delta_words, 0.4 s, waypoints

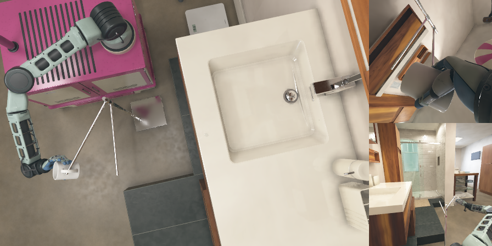R -521 1284 -104, 81 -32 -49, 36 -39 85, 73, tips 12 -8 104, 17 78 107, 4 76 106, -10 76 103, -24 88 85. Camera 2118, 0 100 8, 100 0 0

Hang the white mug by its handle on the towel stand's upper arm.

R right 27 down 8 away 35 tipnear 1 tipright 10 close 15t501549498i499479501m501486498r501493500
